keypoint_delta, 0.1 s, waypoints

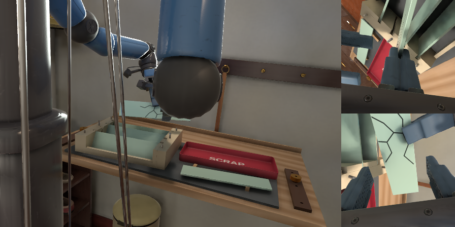R 6 206 868, -4 54 84, -3 -84 54, 81. L -36 215 934, 27 82 -51, -4 54 84, 4. Base. Camera 390, 2 26 97, 100 -9 0

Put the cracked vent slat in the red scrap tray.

R500519531500496501500508495 L500500500500498496500502504 B500500500
